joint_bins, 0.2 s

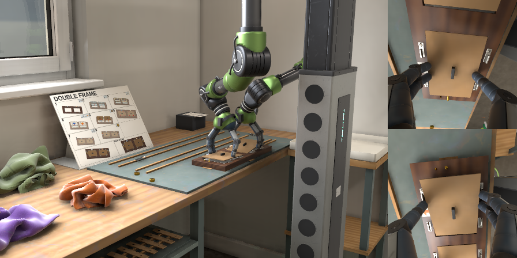R joints -58 -25 94 -44 -60 -106, 244 -100 52, -1 -15 -99, -100 0 1, 95, tips 0 -56 146, 12 56 146, -12 56 146. L joints -33 -11 83 18 -109 35, 245 89 51, 0 10 -100, -100 0 0, 77, tips 0 47 145, 12 -47 146, -12 -47 147. Torso joints 825. Base. Camera -673 1575 508, 57 -80 -21, -82 -58 0

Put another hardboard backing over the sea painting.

127 128 128 128 127 129 190 128 120 127 128 135 127 128 135 127 128 128 128 128 128 128 153 128 136 128 128 121 128 128 122 128 128 128 128 128
